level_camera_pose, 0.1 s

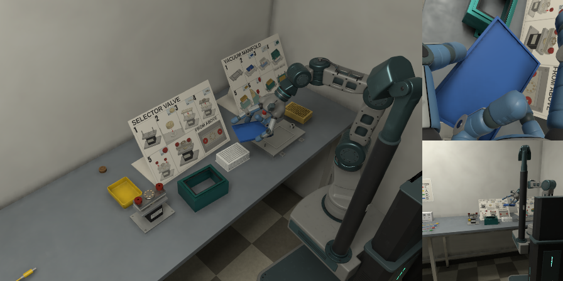R 167 898 1062, -56 81 -17, -30 0 95, 89, tips 0 -54 157, 100 0 155, 0 54 158, 24 0 98. Base. Camera 1131, 0 67 74, 100 -1 0
R542725515444581483470500595089t500500500i500500500m500500500r500500500 B500500500

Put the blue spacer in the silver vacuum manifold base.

R555727515445581480465500594074t500510499m500484497
